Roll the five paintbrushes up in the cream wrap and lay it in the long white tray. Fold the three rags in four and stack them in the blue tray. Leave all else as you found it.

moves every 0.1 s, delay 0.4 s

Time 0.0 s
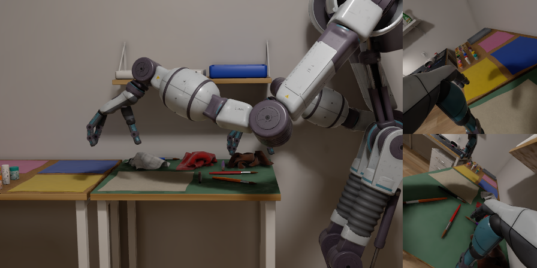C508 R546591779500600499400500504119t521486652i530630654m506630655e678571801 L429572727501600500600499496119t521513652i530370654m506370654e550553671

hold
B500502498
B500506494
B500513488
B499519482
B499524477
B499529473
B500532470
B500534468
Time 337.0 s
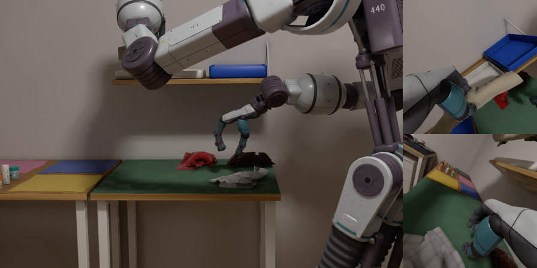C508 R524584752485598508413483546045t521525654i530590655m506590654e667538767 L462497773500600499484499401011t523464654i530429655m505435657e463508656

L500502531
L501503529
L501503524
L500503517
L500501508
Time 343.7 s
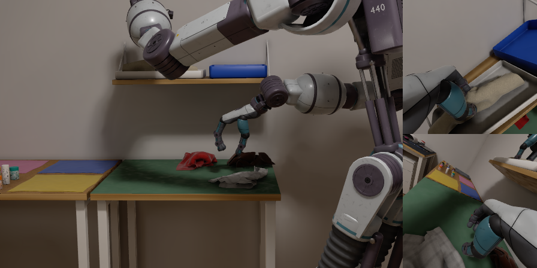C508 R524583751485598508413483546045t521525654i530590655m506590654e668538767 L462514805500600500479500402011t523464654i530429655m505435657e476502679

hold
hold
hold
hold
hold
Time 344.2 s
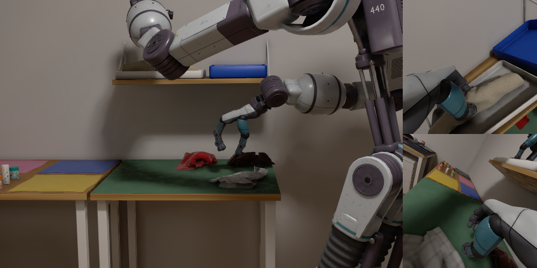C508 R524583752485598508413483546045t521525654i530590655m506590654e667538767 L461515805500600500479500402011t522464654i530429655m505435657e476502679

hold
hold
hold
hold
hold
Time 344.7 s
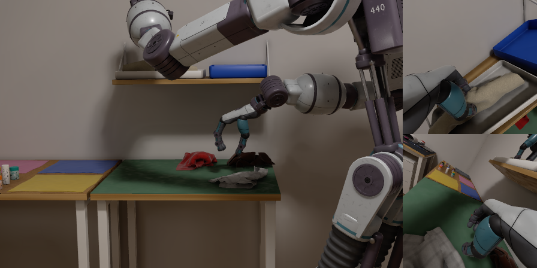C508 R524584752485598508413483546045t521525654i530590655m506590654e668538767 L462515805500600500479500402011t522464654i530429655m505435657e476502679

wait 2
Lt500486496i499505497m501503496
L500500501t499501499i500490500m500484501
Lt499512500i500481500m501474498
Lt499516500i500481500m501476498
Li500485500
Lt500506500i500494500m500494499
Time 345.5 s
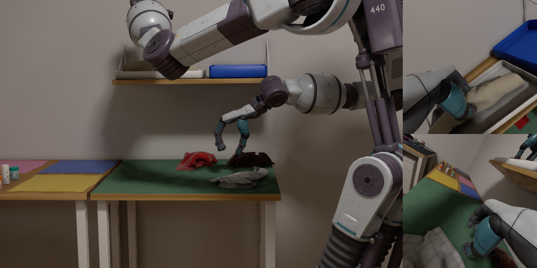C508 R524584752485598508413483546045t521525654i530590655m506590654e667538767 L462515805500600500479500402011t522464653i530429655m505434657e476502679

hold
hold
hold
hold
hold
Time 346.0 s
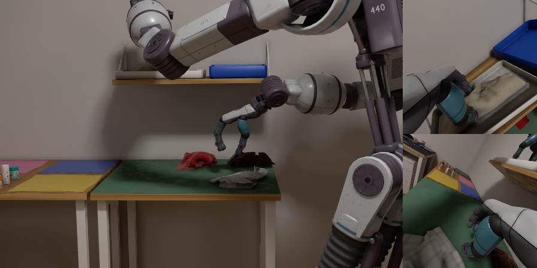C508 R524584752485598508413483546045t521525654i530590655m506590654e668538767 L462515805500600500479500402050t521477653i530407654m506407654e476502679

L500501500
L500501501
hold
hold
L500500501
hold
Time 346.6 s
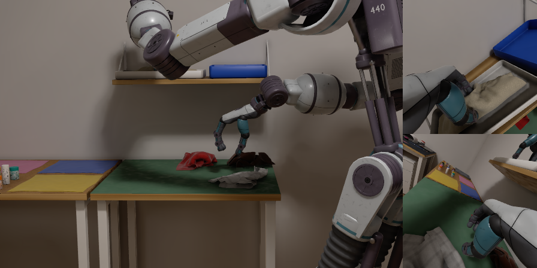C508 R524584752485598508413483546045t521525654i530590655m506590654e668538767 L462515805500600500479500402050t521478653i530407655m506407654e476502679

hold
L500500501
hold
L500500501
hold
L500501501
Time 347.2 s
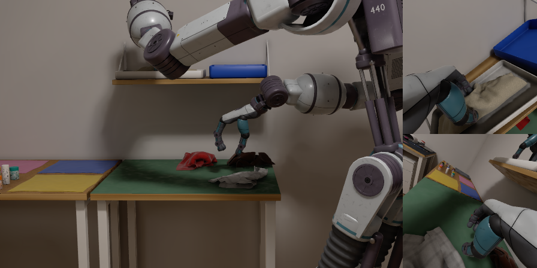C508 R524584752485598508413483546045t521525654i530590655m506590654e668538767 L461515806500600500479500402050t521478653i530407655m506407654e476502679

hold
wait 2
L500497500t500503500i500497500m500497500
L500493500t500505500i500495500m500495500
L501489500t500504500
L501488500
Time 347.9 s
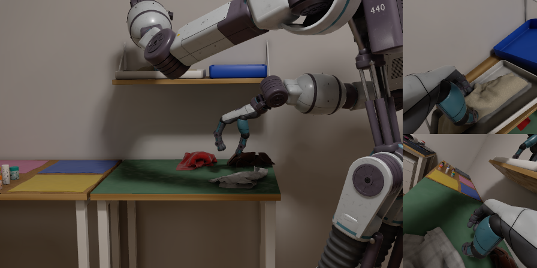C508 R524584752485598508413483546045t521525654i530590655m506590654e668538767 L461515806500600500479500402050t521478653i530407655m506407654e477501680

L500487500
L500486499
L500486498
L500486496
L501486495
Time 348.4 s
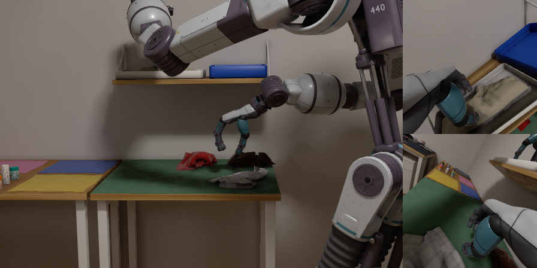C508 R524583752485598508413483546045t521525654i530590655m506590654e667538767 L462511806500600500479500402059t521482653i530402655m506402654e476499680

L501487494
L501488493
L501488493
L501490494
L500494495
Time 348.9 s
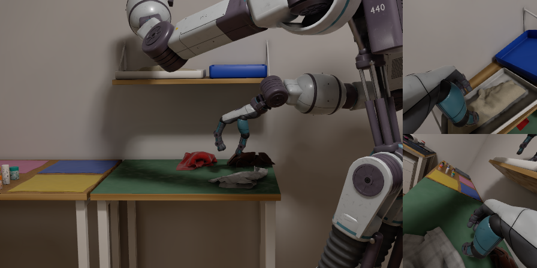C508 R524584752485598508413483546045t521525654i530590655m506590654e668538767 L462503804500600500479500402059t521482653i530402655m506402654e475496681

L500497497
hold
hold
hold
R500500495500499499500t500503500i500497500m500497500 L500500492t500495500i500503500m500503500
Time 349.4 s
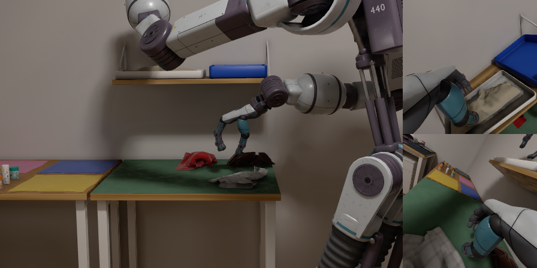C508 R524584752485598508413483546045t521525654i530590655m506590654e668538767 L462498801500600500479500402059t521482653i530402655m506402654e474495679

R500501490500498499500t501506499m500499499 L499500481t500493500i500505500m500505500
R499502484499497498500t500503500i500498500m500499500 L497500469
R499503479499496498500t500501500i500499500m500499500 L496500461500499499500t500496500i500505500m500504500
R498503477499495497500 L496500457500499499500t501500500i500501500m500500501
R499504476499495497500 L496500456t501494499i500504499m500502500
R499502478498495497500m500499500 L496499457499499500500t500499500i500502500m500502500
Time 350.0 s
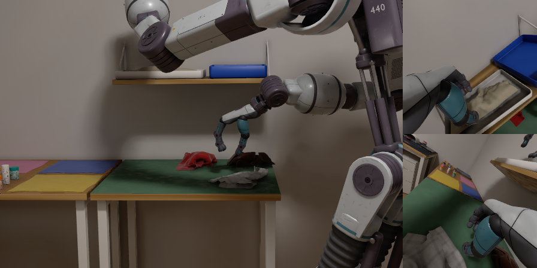C508 R524584750485599508412483544040t521528653i530588655m506589654e667538767 L462498798500600500480500402053t521478653i530404655m506404654e472497676

R500503479498495497500 L497500460t500497500i500503500
R499502483499496498500 L497499468t500492498i500506499m500504499
R499502487 L498500477499500499500t500501500i500499500m500501500
R500501494500499499500 L499500488
Li500496501
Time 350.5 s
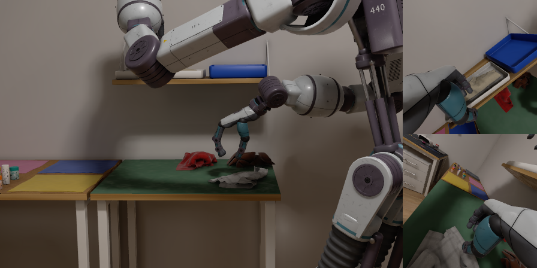C508 R524585737490599504408489537038t521529653i530587655m506588654e663541765 L459498775499600501481501402043t522472653i530410654m506408654e465507659

hold
hold
R500501496499499500500 L498502491500500500500t500501500
R499502490e496501500 L496505481501500500500
R499503484500498499500 L493510471502500500500
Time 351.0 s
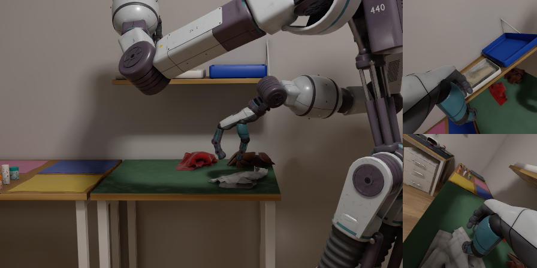C508 R523586732492600503406491533038t521529653i530587655m506587654e660543764 L458498764500600500482500402042t522473653i530410654m506410654e462511651

R498503482500498498500 L492513464502501499500
R498504480500498498500 L491516461
R499504480499497499500 L491518461501501499500
R500505482499497499500 L492520462502501499500
R499505483499497498500 L493521464
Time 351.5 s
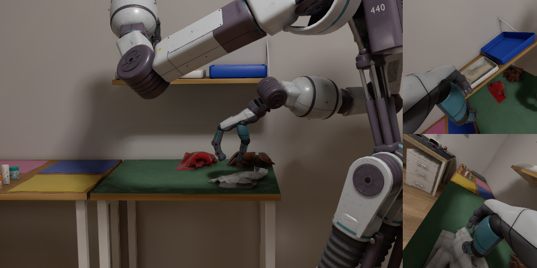C508 R523587728492600502405492531038t521529653i530587655m506587654e659544764 L457500758500600502482501402044t521474653i530409655m506410654e461514644

R499506484500497498500 L493523465501501500500
R499506487500497499500 L492524467502501500500
R499506489499497498500 L492525469
R499505491 L493525470501501499500
R500506492500498499500 L493526472501502499500
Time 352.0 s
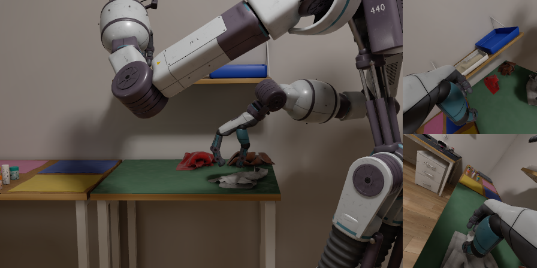C508 R523589718495600501404495527038t521529653i530587655m506587654e654548761 L452510737501600505480505402044t521474653i530409655m506410654e461524622

R500507493500498499500 L494528474502503499500
R499506495 L494529475502503499500
R499506496 L494532476502504499500
R500507496500499499500 L494534477502505499500
R499507496 L494535478502505499500
